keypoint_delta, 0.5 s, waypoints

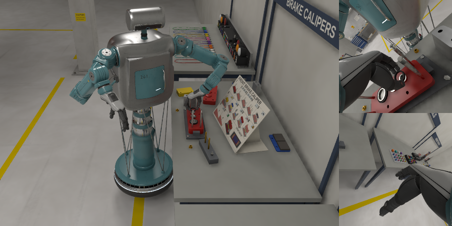R -214 757 1135, 0 100 0, 65 0 -76, 96, tips 15 -12 123, 21 106 124, 4 106 125. L 157 989 1647, 0 100 0, 100 0 1, 32, tips 16 -22 125, 24 -69 126, 6 -69 125. Base. Camera 1074, 1 53 85, 100 -1 0

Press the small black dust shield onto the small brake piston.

R500500500t500500500 L495515500493499498523501499t499495499i500502499m500502499 B500500500
